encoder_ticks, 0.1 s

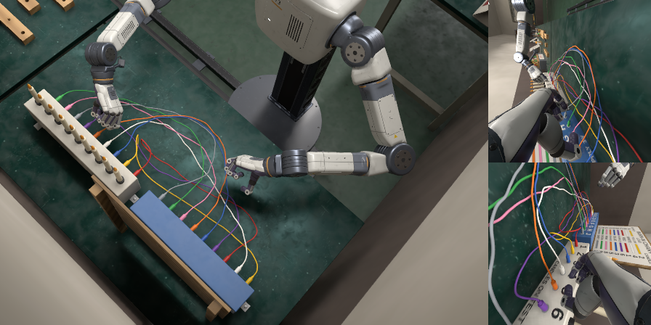R joints 42 40 -34 83 78 -53 -95, 689 -239 91, 73 -1 -68, -3 100 -6, 5, tips 17 32 106, 18 61 107, 6 44 74, -10 40 66, -21 39 60. L joints 26 55 -33 117 71 -49 -74, 538 193 101, 71 -3 -70, 10 99 6, 32, tips 16 -14 108, 16 -79 109, 6 -44 74, -10 -40 66, -22 -39 59. Torso joints 636. Base. Camera 933 434 1490, -31 -18 -93, -68 73 9
2522,2505,1659,2989,2939,1443,962,5,17,32,106,18,61,107,6,44,74,-10,40,66,-21,39,60,2339,2673,1676,3380,2853,1488,1203,32,16,-14,108,16,-79,109,6,-44,74,-10,-40,66,-22,-39,59,636,0,0,2048

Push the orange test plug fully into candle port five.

2537,2461,1652,2899,2944,1465,899,5,17,32,106,18,62,107,6,44,74,-9,40,66,-21,39,60,2339,2674,1677,3381,2854,1489,1203,32,15,-14,108,16,-79,109,6,-44,74,-10,-40,66,-21,-39,60,635,0,0,2048
